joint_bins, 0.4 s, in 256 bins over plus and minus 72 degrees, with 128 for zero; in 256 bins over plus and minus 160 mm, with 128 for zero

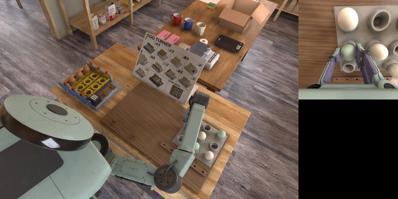R joints 72 108 -75 93 -70 103 18, 690 -185 54, 0 0 -100, 15 -99 0, 40. Torso joints 523. Base. Camera 144 -388 985, 44 41 -80, 73 -68 4

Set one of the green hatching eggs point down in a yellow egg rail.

125 135 134 121 135 135 129 80 128 128 128 128
